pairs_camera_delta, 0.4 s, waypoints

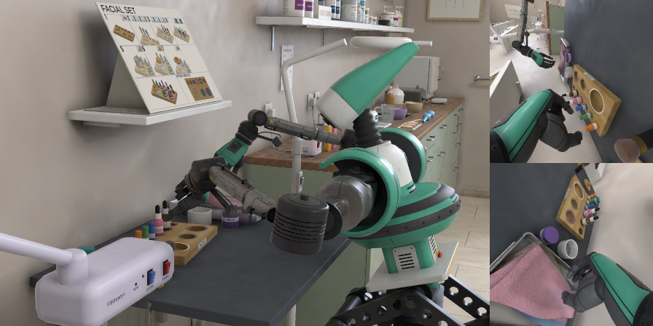R -57 57 2142, -23 81 55, -60 32 -73, 26, tips 15 26 124, 21 68 125, 4 67 125, -13 67 122, -27 70 109. L -170 124 1661, -72 58 38, -37 15 -92, 23, tips 15 -20 124, 15 -74 126, 6 -43 74, -10 -40 66, -21 -39 60. Base. Camera 1343, 2 -98 -18

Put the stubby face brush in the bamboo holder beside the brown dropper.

R: thumb thumb_x=+0 thumb_y=+0 thumb_z=+0 index index_x=+0 index_y=+0 index_z=+0 middle middle_x=+0 middle_y=+0 middle_z=+0 ring ring_x=+0 ring_y=+0 ring_z=+0 little little_x=+0 little_y=+0 little_z=+0 | L: position x=+6 y=+20 z=-54 rotation rx=+0.4 ry=+7.5 rz=+1.7 thumb thumb_x=+0 thumb_y=+0 thumb_z=+0 index index_x=+0 index_y=+0 index_z=+0 middle middle_x=+0 middle_y=+0 middle_z=-1 ring ring_x=+0 ring_y=+0 ring_z=+0 little little_x=+0 little_y=+0 little_z=+0 | base forward=+0 left=+0 turn_left=+0.0
